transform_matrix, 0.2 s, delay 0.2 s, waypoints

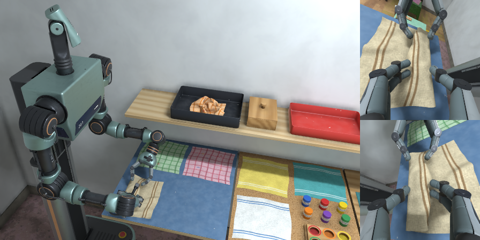R 309 -55 830, -24 74 -63, 94 0 -35, 40, tips 0 -29 145, 12 28 147, -12 28 146. L 305 51 829, -23 -74 -63, -94 0 35, 38, tips 0 28 146, 12 -27 147, -12 -27 147. Base. Camera 753 -1011 1975, -18 80 -56, 97 24 2
right matrix: 0.259 0.936 -0.237 0.309 0.669 0.003 0.743 -0.055 0.697 -0.351 -0.626 0.830; gripper: 0.040; thumb: 0.000 -0.029 0.145; index: 0.012 0.028 0.147; middle: -0.012 0.028 0.146
left matrix: 0.266 -0.935 -0.234 0.305 -0.667 -0.004 -0.745 0.051 0.696 0.354 -0.625 0.829; gripper: 0.038; thumb: 0.000 0.028 0.146; index: 0.012 -0.027 0.147; middle: -0.012 -0.027 0.147
base: 0.000 0.000 0.000

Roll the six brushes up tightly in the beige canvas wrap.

right matrix: 0.153 0.978 -0.141 0.311 0.682 -0.001 0.731 -0.060 0.715 -0.209 -0.667 0.837; gripper: 0.051; thumb: 0.000 -0.034 0.145; index: 0.012 0.033 0.147; middle: -0.012 0.033 0.146
left matrix: 0.106 -0.990 -0.089 0.294 -0.670 -0.005 -0.742 0.055 0.735 0.138 -0.664 0.840; gripper: 0.047; thumb: 0.000 0.033 0.146; index: 0.012 -0.033 0.147; middle: -0.012 -0.033 0.147
